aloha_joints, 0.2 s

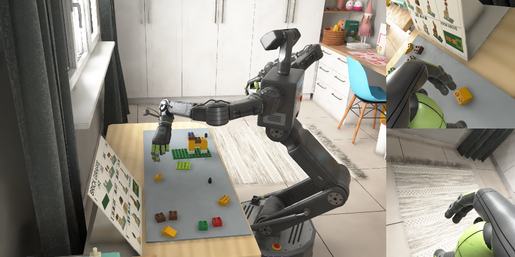R joints 52 119 -78 114 88 -27 17, 300 -556 90, 0 2 -100, 97 -24 0, 50, tips 15 14 124, 24 79 125, 6 79 126, -10 40 66, -21 39 60. L joints 101 67 -110 93 64 -101 124, 446 505 102, -1 0 -100, 16 -99 0, 49, tips 15 -15 124, 23 -78 125, 6 -78 125, -10 -40 66, -21 -39 59. Torso joints 305. Base. Camera -280 1856 911, 35 -84 -40, -92 -39 1
[1.765, 1.167, -1.928, 1.623, 1.111, -1.766, 2.157, 0.51, 0.015, -0.015, 0.124, 0.023, -0.078, 0.125, 0.006, -0.078, 0.125, -0.010, -0.040, 0.066, -0.021, -0.039, 0.059, 0.902, 2.074, -1.357, 1.986, 1.539, -0.469, 0.295, 0.52, 0.015, 0.014, 0.124, 0.024, 0.079, 0.125, 0.006, 0.079, 0.126, -0.010, 0.040, 0.066, -0.021, 0.039, 0.060, 0.305, 0.000, 0.000, 0.000]

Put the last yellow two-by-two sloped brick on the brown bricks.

[1.689, 1.189, -1.944, 1.533, 1.103, -1.713, 2.218, 0.50, 0.015, -0.015, 0.124, 0.023, -0.078, 0.125, 0.006, -0.078, 0.125, -0.010, -0.040, 0.066, -0.021, -0.039, 0.059, 0.902, 2.075, -1.356, 1.987, 1.540, -0.470, 0.295, 0.51, 0.015, 0.015, 0.124, 0.024, 0.079, 0.125, 0.006, 0.079, 0.126, -0.010, 0.040, 0.066, -0.021, 0.039, 0.060, 0.305, 0.000, 0.000, 0.000]
